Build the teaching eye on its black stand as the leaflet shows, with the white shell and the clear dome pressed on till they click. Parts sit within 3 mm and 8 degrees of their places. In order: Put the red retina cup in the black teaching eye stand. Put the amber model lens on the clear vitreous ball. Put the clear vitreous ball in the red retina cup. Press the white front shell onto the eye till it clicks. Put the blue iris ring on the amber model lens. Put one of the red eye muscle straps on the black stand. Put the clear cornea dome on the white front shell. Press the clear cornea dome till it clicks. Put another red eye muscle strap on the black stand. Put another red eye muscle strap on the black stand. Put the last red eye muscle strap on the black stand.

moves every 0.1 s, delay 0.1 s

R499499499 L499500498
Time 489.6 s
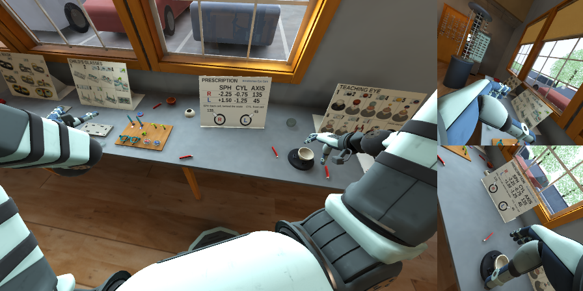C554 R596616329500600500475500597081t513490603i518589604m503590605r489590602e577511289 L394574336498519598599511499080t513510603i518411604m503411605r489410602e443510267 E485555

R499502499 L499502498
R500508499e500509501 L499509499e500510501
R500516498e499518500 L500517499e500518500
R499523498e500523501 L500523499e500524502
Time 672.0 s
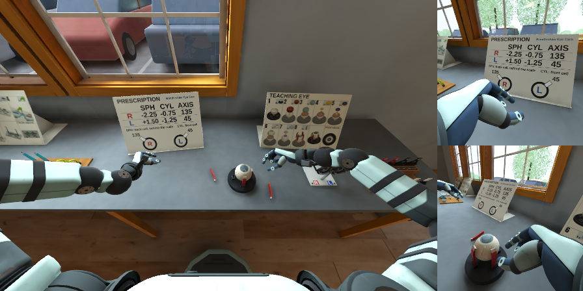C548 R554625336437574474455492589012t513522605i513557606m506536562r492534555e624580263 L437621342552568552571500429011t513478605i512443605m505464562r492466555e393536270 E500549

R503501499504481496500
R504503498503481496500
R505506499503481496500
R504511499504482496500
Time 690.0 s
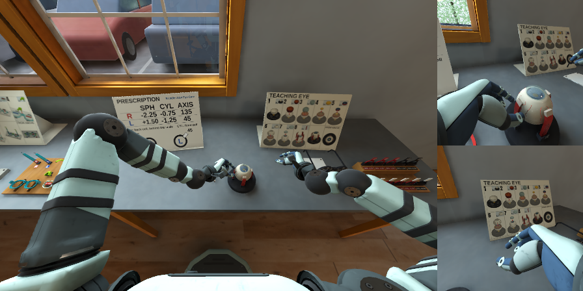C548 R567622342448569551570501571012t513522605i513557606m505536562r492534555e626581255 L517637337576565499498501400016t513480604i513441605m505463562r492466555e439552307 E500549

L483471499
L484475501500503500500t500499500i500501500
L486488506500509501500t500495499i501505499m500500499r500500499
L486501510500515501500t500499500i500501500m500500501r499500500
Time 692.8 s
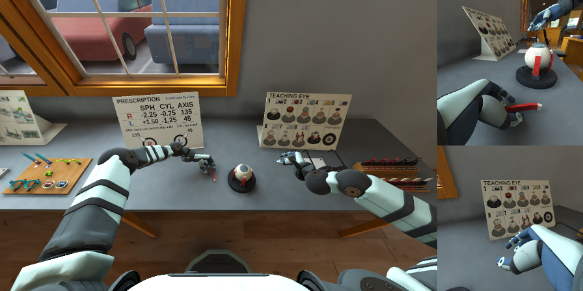C548 R567621342448569551570500571012t513522605i513557606m505536562r492534555e626581255 L492655347544570444421501438013t513479604i513442605m505464563r492466556e433580308 E500549

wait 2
Lt500498500i500502500
Lt500496500i500503500
L499500499
Lt500497500i500503500
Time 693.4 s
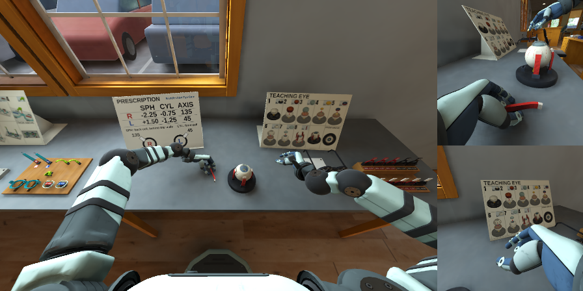C548 R567621342448569551570500571012t513522605i513557606m505536562r492534555e627581255 L493655347544570444421501438010t513476604i513444605m505464563r492466556e433582307 E500549

Lt500497500i500503500
Li500503500
Lt500497500i500504500
hold
Lt499497500i500504500
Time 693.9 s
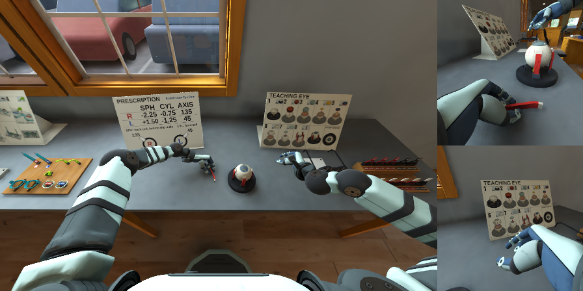C548 R567621342448569551570500571012t513522605i513557606m505536562r492534555e627581255 L493656347544570444421501438003t513472604i513448605m505464563r492466556e433582307 E500549

Li500504500
Lt499497500i500504500
Lt500497500i501504500
Lt500497500i500504500
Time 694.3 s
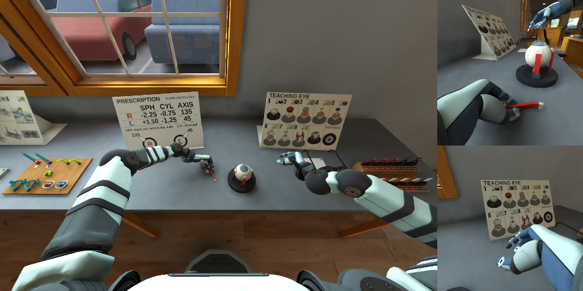C548 R567621342448569551570500571012t513522605i513557606m505536562r492534555e627581255 L493656347544570444421501438000t512470604i513453605m505464563r492466556e433582307 E500549

hold
Lt501497499i501504498m500500499r500500499
Lt501494498i501507497m500500497r500500497
hold
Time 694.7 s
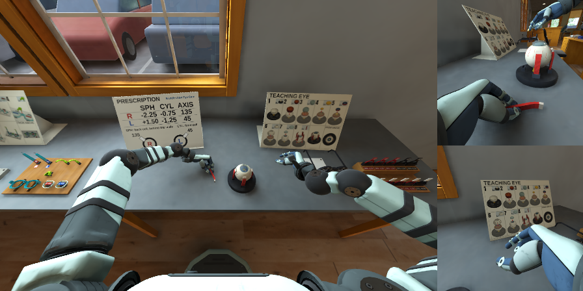C548 R567621342448569551570500571012t513522605i513557606m505536562r492534555e627581255 L492656347544570444421501438000t513469604i514455605m505464562r492466555e433582307 E500549

Lt501493498m500500497
Lm500500497r500500498
Lr500500498
Lt500493498m500500497r500500498
R494496500502496501500t500497500i500503500 L499493499r500500498
R485490501505489502500t500496500i500504500 L500483499
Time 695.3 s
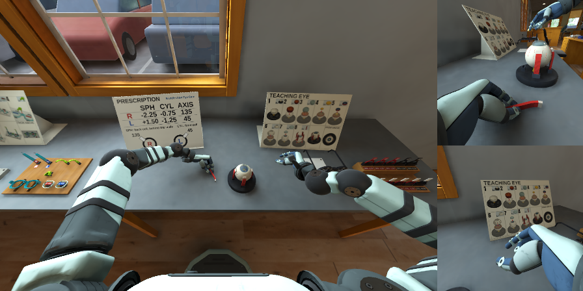C548 R567621342448569551570500571012t513522605i513557606m505536562r492534555e627581255 L492656347544570444421501438000t513468604i514455605m505464557r492466551e433582307 E500549

R480486501507484503500 L500475499497499500500i501507498m500499498r500499498
R478484501508483503500 L501472499491497499500
R478483502508483504500 L501471500486495499500
R478484503508483504500 L501471501483494499500
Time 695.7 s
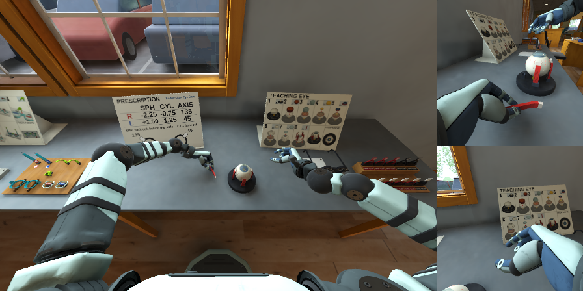C548 R560617343436562545555496583018t513518605i513561606m505537562r492534555e627580252 L493647347546566441423497437000t512468604i514455605m505463555r492465549e432575308 E500549

R478484503508482503500 L501470501482494499500
R477484503508482503500 L501470500482493499500
R477484503508483504500 L501470499482493499500
R477484502508483504500 L502471499481494498500
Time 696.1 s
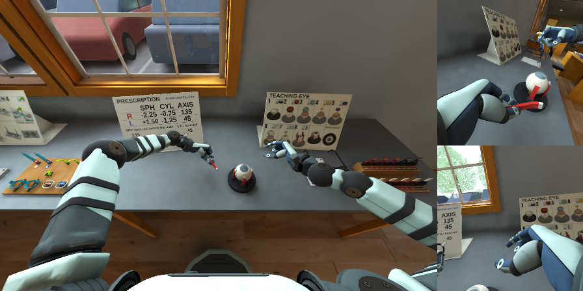C548 R550610344423555533533488594018t513518605i513561606m505537562r492534555e627580253 L494634347553549431429481433000t512468604i514455605m505463554r492465549e429571307 E500549

R477484502508483504500 L501471500482494498500
R477484503507483504500 L501472500482493499500
R477485503507483503500 L502470500482493499500
R477484503508483503500 L502471499482494499500
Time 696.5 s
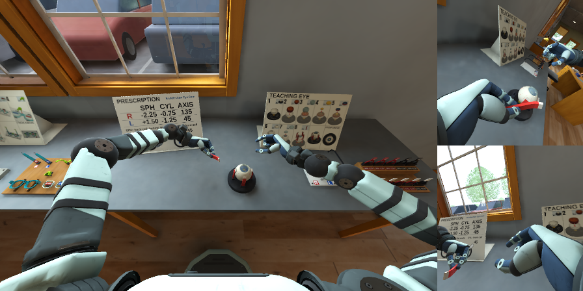C548 R540603345414547518509479597018t513518605i513561606m505537562r492534555e625584258 L495621348561528426435464433000t512468604i514455605m505463554r492465549e425569306 E500549

R477486503508483504500e488514522 L501471499482494498500
R477489503508483504500e486516523 L501471498482493498500
R477494503507483503500 L501476498482493499500
R476497502507484503500 L502484499482494499500
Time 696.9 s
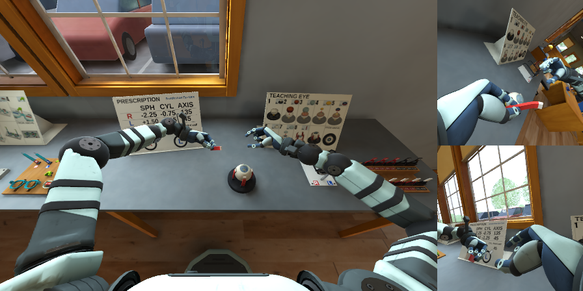C548 R531598346409541501486468594018t513518605i513561606m505537562r492534555e621589266 L496608348568507427440448439000t512468604i514455605m505463554r492465549e421567304 E500549

R473504500505489502500 L502499499483494499500
R469509498503495501500 L502516499482493499500
R474509496 L501520498486495499500
R487505497500500500500 L500512498493497499500
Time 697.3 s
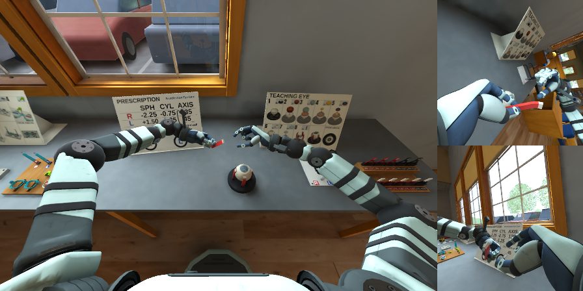C548 R519599346409539488472461587018t513518605i513561606m505537562r492534555e614593275 L498607348575487435444434449000t512468604i514455605m505463554r492465549e418570303 E500549

R497500498
hold
hold
hold
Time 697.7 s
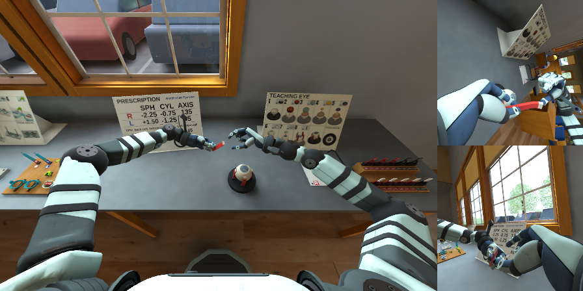C548 R516600346409539488472461587018t513518605i513561606m505537562r492534555e613595277 L498610348576483438445431452000t512468604i514455605m505463554r492465549e418573303 E500549

R490502499501502498500t500503500i500497500
R481503499502503496500t500504499i500496499
R478505498502502497500t501508498i501492498m500500498r500500499e488509510
R482506498t500501500i500499500m501500500r500500501
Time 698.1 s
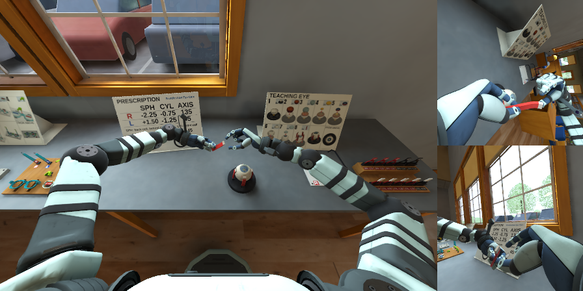C548 R512601346409541490473460588015t513520604i513559605m505537562r492534555e611595278 L498610348576483438445431452000t512468604i514455605m505463554r492465549e418573303 E500549

R490504498t500503500i500497500m500500499r499500500
Rt500504499i500496499m500500497r500500497
R500499499t500499500i500501500m500500501r500499500
Rm500500502r500500501 L500499498
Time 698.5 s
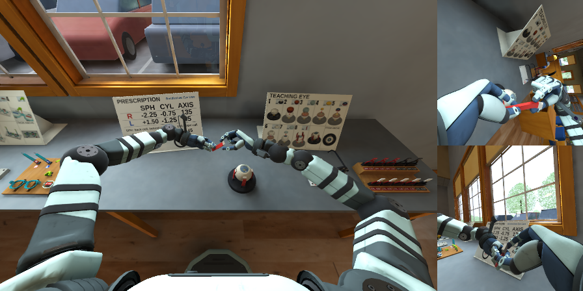C548 R508603346410542491473460587009t513524604i513554605m505537561r491534554e609598280 L498610348576483438445431452000t512468604i514455605m505463554r492465549e418573303 E500549

Rt499496501i499504501m500500502r500500502 Lt502493498r499499499
R499499498
Rt500500501i499500500
Rt500504500i500496500
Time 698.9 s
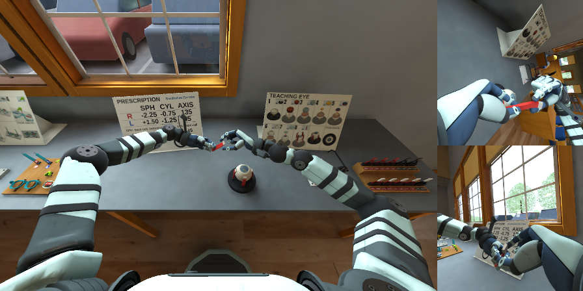C548 R507603346410542491473460587013t513522604i513557605m506536562r492534555e609598280 L498610348576483438445431452000t513468604i514455605m505463554r491464548e418573303 E500549

Rt500505500
Rt500505500i501495500
Rt500504500i501495500
Rt500504500i500495500
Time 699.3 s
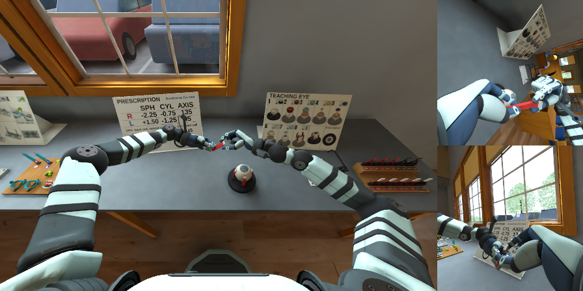C548 R507603346410542491473460587007t513526604i513554605m506536562r492534555e609598280 L498610348576483438445431452000t513468604i514455605m505463554r491464548e418573303 E500549

Rt500504500i500495500
Rt500503499i500497499
Rt500507497i501494497m500500498r500500498
Rm500500497
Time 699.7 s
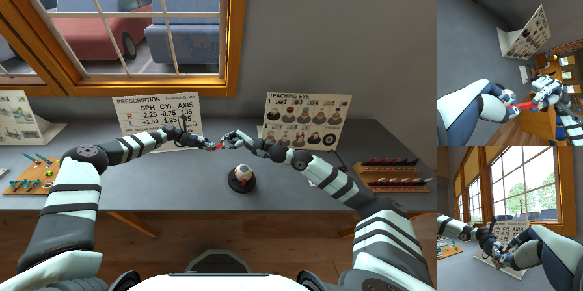C548 R507603346410542491473460587004t513527605i513551606m506536562r492534555e609598280 L498610348576483438445431452000t513468604i514455605m505463554r491464548e418573303 E500549

Rt501509498i502492498r500500497
Ri501492498m500500497
Rr500500498
Rm500500497r500500498
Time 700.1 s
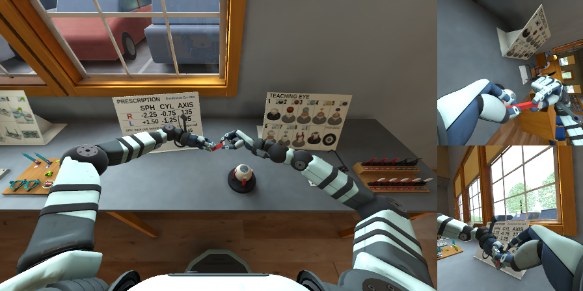C548 R507603346410542491473460587003t513529604i514551605m506537559r492534552e609598280 L498610348576483438445431452000t513468604i514455605m505463554r491464548e418573303 E500549

hold
Rm500500497r500500498 Lt500495498i501505498
Lt500498499i500502499
Lt500501500i500499500
Rm500501499r500501499
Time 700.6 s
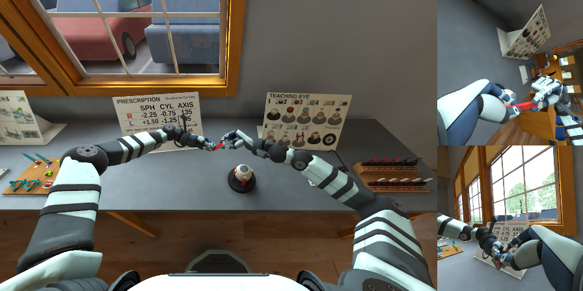C548 R507603346410542491473460587003t513529605i513551605m506537555r492534550e609598280 L498610348576483438445431452000t513469604i514455605m505463554r491464548e418573303 E500549

Lt500501500i500499500
Li500499500
Lt500503500i499497500
Lt500506500i499492500m500500502r500501502
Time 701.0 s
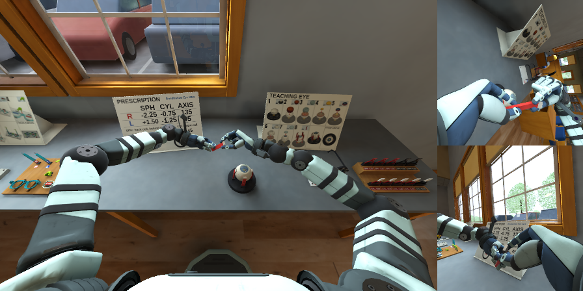C548 R507603346410542491473460587003t513529605i513551605m506538554r492535549e609598280 L498610348576483438445431452000t513470604i514453605m505463554r491464548e418573303 E500549

Lt500508500i499491500m500501503r500501504
Lt500506500m500501504r501502505
Lt500503500m500500502r500501505
Lm500500502r500501504
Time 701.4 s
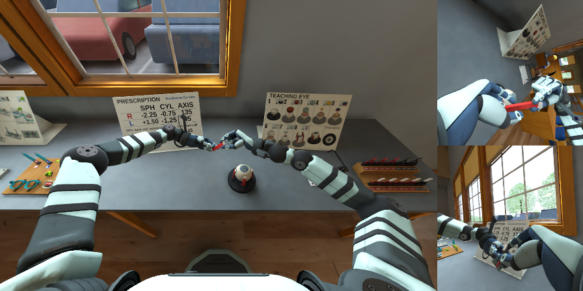C548 R507603346410542491473460587003t513529605i513551605m506538554r492535549e609598280 L498610348576483438445431452011t512477604i513444605m506464558r492466552e418573303 E500549

Lm500500502
hold
Lm500500502
Lm500500502
hold
R501499499 L497500500m500500502
R506496499 L486502509
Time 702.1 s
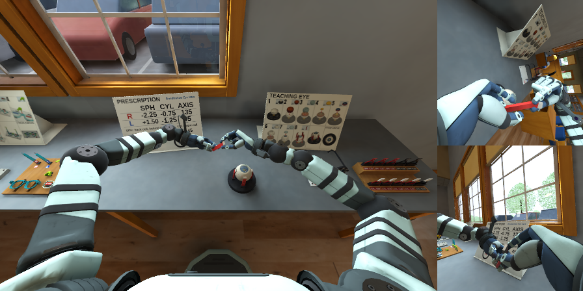C548 R507603346410542491473460587003t513529605i513551605m506538554r492535549e609598280 L498610348576483438445431452012t512478604i513443605m506464561r491467555e418573303 E500549

R511492500500499500500 L474504517501500501500
R514485502500494500500 L470502512504496505500
R515478503500489500500 L474499502507491508500
R516472503501484500500 L475497495508488510500
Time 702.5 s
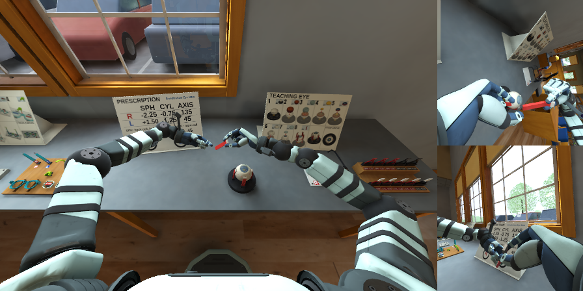C548 R511600346410542488470460586003t513529605i513551605m506538554r492535549e611595279 L489612353578487439448431449012t512478604i513443605m506464563r491467555e417575302 E500549

R516471503501482500500 L475498492508488511500
R514479504502482497500 L476497492509488511500
R512489505504482495500 L476497493509488511500
R511495504505482493500 L476498493509488511500
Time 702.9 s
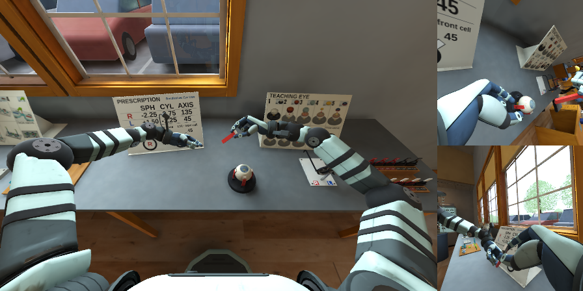C548 R518590348416544468450459576003t513529605i513551605m506538554r492535549e609587285 L480611352588506453469432434012t512478604i513443605m506464563r491467555e407558295 E500549

R511497503506482493500 L476498492509488511500
R510497502506484491500 L477497491508488511500
R509498501507485490500 L477497491508488511500
R508498501508486489500 L477498492509488512500
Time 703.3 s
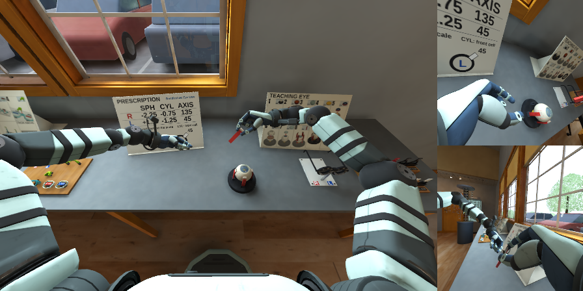C548 R524589349432555452428461557003t513529605i513551605m506538554r492535549e602574294 L470611349592525471493438422012t512478604i513443605m506464563r491467555e401545285 E500549

R507499502508486489500 L478498492509488511500
R507503502508486488500 L478498491508488511500
R508510501508487488500 L478498491508488511500
R508526501508488487500 L479497492509488511500
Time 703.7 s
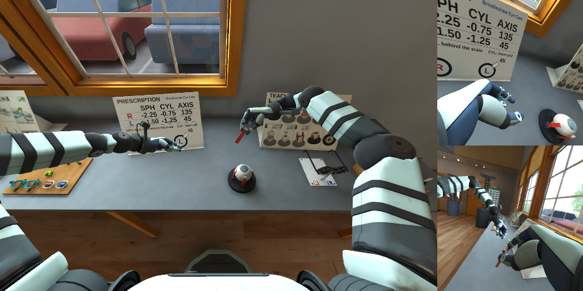C548 R528590351452570447412468536003t513529605i513551605m506538554r492535549e591558300 L460611347590542492517449416012t512478604i513443605m506464563r491467555e397537275 E500549

R507542500507488486500 L479497492509488511500
R506551500507488486500 L479498492508488511500
R506553500507489486500 L480499492508488511500
R506553500508489486500 L481501492509488511500
